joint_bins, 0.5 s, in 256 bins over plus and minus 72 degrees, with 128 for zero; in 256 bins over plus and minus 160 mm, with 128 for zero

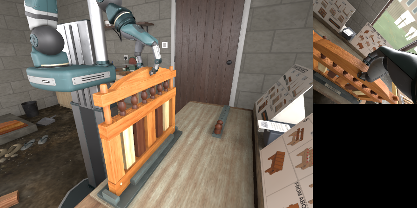R joints -94 7 129 7 4, 10 460 1134, -4 -1 -100, -2 100 -1, 24, tips 15 27 124, 22 66 125, 4 66 126. Torso joints 756. Base. Camera 429 737 1199, -81 -48 -34, -50 86 -2

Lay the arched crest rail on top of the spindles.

128 128 128 128 128 105 128 109 131 129 142 130 127 140 129 128 128 128 128
